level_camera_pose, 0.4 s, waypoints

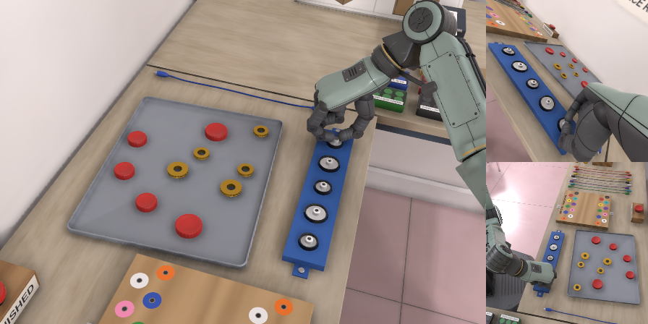R 207 660 763, 0 100 0, -100 0 -6, 0, tips 22 42 129, 25 67 131, 8 53 76, -13 51 68. Camera 681, 4 69 72, 100 -5 0
R552665441500600500400500494000t500500500i500500500m500500500r500500500

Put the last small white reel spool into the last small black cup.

R552666441i500500499m500501499
